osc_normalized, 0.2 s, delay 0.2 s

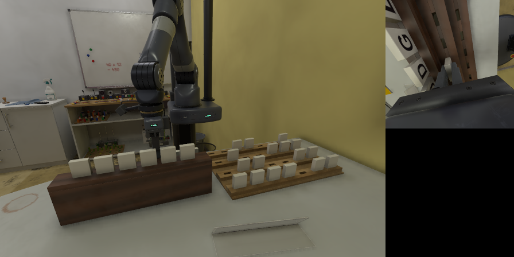R 533 -175 121, -1 1 -100, -100 -9 1, 12. Base. Camera 1018 -149 359, -93 17 -32, 19 98 -3

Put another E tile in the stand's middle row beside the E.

[0.000, 0.000, -0.035, 0.000, 0.000, 0.000, 1.00, 0.000, 0.000, 0.000]
